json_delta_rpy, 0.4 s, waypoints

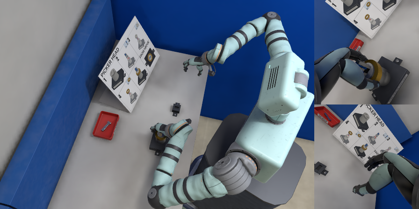R 416 -197 227, 0 0 -100, 99 17 0, 54, tips 13 6 104, 18 72 105, 4 72 106. L 387 112 94, 0 1 -100, -100 -8 0, 52, tips 13 -7 104, 18 -71 105, 3 -71 105. Base. Camera 117 615 1397, 25 -42 -87, -83 -56 3

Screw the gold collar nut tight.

{"right": {"position": {"x": -0.1, "y": -0.5, "z": 0.1}, "thumb": {"thumb_x": 0.1, "thumb_y": -0.8, "thumb_z": 0.0}, "index": {"index_x": 0.0, "index_y": 1.0, "index_z": 0.0}, "middle": {"middle_x": 0.0, "middle_y": -0.1, "middle_z": 0.0}}, "left": {"position": {"x": -1.3, "y": 0.4, "z": 0.4}, "rotation": {"roll": -0.3, "pitch": 0.5, "yaw": -51.2}, "grip": 0.44, "thumb": {"thumb_x": 2.1, "thumb_y": -35.8, "thumb_z": -8.9}, "index": {"index_x": -1.3, "index_y": 22.5, "index_z": -4.1}, "middle": {"middle_x": 0.0, "middle_y": 13.0, "middle_z": -2.0}}, "base": {"forward": 0.5, "left": -0.1, "turn_left": 0.0}}
